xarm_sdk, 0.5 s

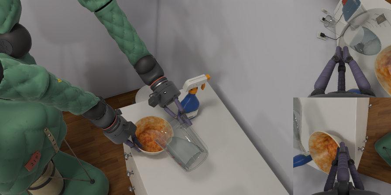R 474 151 53, 54 10 -83, -27 -92 -29, 7. L 616 232 185, 82 -46 -35, -58 -69 -44, 7. Camera 669 -228 880, -24 57 -78, 92 40 1
right.set_servo_cartesian([473.8, 150.9, 53.3, -160.8, -28.2, -25.7])
right.set_gripper_position(59)
left.set_servo_cartesian([616.3, 231.7, 185.5, -128.3, -55.7, -86.4])
left.set_gripper_position(62)

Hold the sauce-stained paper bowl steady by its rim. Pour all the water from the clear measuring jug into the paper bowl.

right.set_servo_cartesian([474.0, 150.6, 51.7, -161.0, -28.2, -25.6])
right.set_gripper_position(0)
left.set_servo_cartesian([606.7, 234.4, 190.6, -116.1, -57.9, -96.6])
left.set_gripper_position(0)
